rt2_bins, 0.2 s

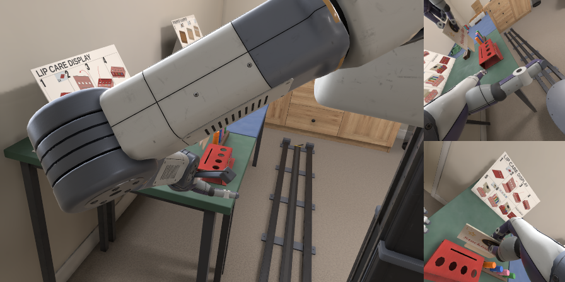R 416 -216 975, 3 -15 -99, 100 4 2, 0, tips 15 40 124, 23 52 126, 7 53 125, -10 43 56, -22 41 51. L 352 25 819, -4 -2 -100, -29 96 -1, 96, tips 123 -21 42, 27 -144 97, 4 -153 102, -18 -145 97, -39 -123 85. Base. Camera 113 626 1350, 28 -84 -46, -93 -36 10

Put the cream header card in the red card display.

0 120 137 118 127 128 129 255 128 128 128 128 128 128 128 128 128 128 128 128 128 128 128 128 128 128 128 128 128 0 128 128 128 128 128 128 128 128 128 128 128 128 128 128 128 128 128 128
